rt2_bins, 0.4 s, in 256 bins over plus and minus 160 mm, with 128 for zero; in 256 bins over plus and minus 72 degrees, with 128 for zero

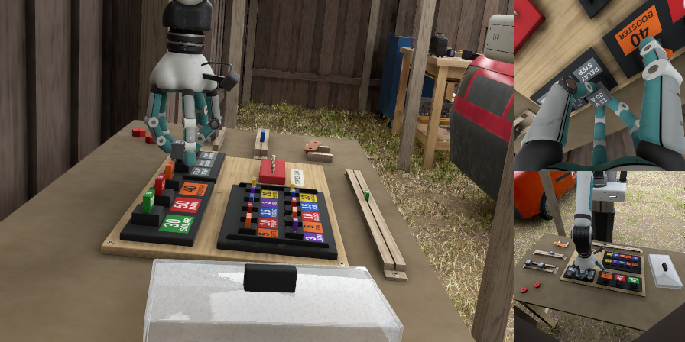R 696 64 925, 1 0 -100, 100 -4 1, 24, tips 0 -21 146, 89 -29 145, 10 16 145, -11 16 145, -89 -29 145. Base. Camera 592 1028 1153, -3 -96 -26, -100 0 8

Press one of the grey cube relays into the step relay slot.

0 126 126 119 128 128 128 240 128 128 128 128 128 128 128 128 128 128 128 128 128 128 128 128 128 128
